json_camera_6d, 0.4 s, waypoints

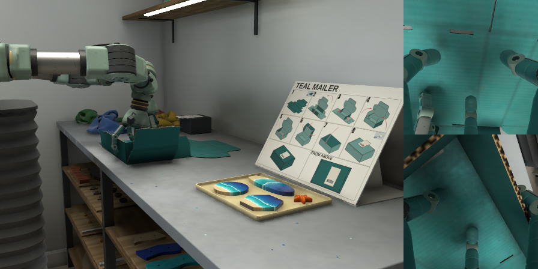R -246 61 1415, -22 97 6, -82 -21 53, 68, tips 0 -41 146, 39 22 147, -34 22 145. L -208 11 1557, 0 98 18, 47 -16 87, 84, tips 0 49 147, 44 -25 147, -44 -25 147. Base. Camera 330, 0 -98 -18
{"right": {"position": [-0.246, 0.061, 1.415], "rotation": [-0.533, -0.067, -0.843, -0.818, -0.213, 0.534], "gripper": 0.068, "thumb": [0.000, -0.041, 0.146], "index": [0.039, 0.022, 0.147], "middle": [-0.034, 0.022, 0.145]}, "left": {"position": [-0.208, 0.011, 1.557], "rotation": [-0.882, -0.081, 0.464, 0.471, -0.160, 0.867], "gripper": 0.084, "thumb": [0.000, 0.049, 0.147], "index": [0.044, -0.025, 0.147], "middle": [-0.044, -0.025, 0.147]}, "base": [0.000, 0.000, 0.000]}

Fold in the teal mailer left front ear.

{"right": {"position": [-0.245, 0.074, 1.416], "rotation": [-0.521, -0.073, -0.850, -0.822, -0.223, 0.524], "gripper": 0.067, "thumb": [0.000, -0.043, 0.148], "index": [0.032, 0.019, 0.147], "middle": [-0.038, 0.019, 0.147]}, "left": {"position": [-0.227, -0.029, 1.562], "rotation": [-0.925, -0.008, 0.379, 0.379, -0.041, 0.924], "gripper": 0.082, "thumb": [0.000, 0.049, 0.147], "index": [0.043, -0.024, 0.147], "middle": [-0.043, -0.024, 0.147]}, "base": [0.000, 0.000, 0.000]}
